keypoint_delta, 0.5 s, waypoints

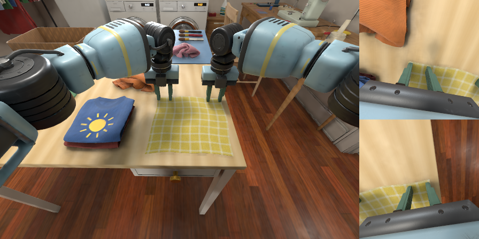R 131 357 430, 1 100 0, 100 -1 -2, 34. L -58 357 439, 0 100 0, 100 0 -3, 34. Base. Camera 1171, 0 74 67, 100 0 0

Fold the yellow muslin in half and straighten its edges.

R497502501511500499491500500 L503502501489500498509500498 B500500500
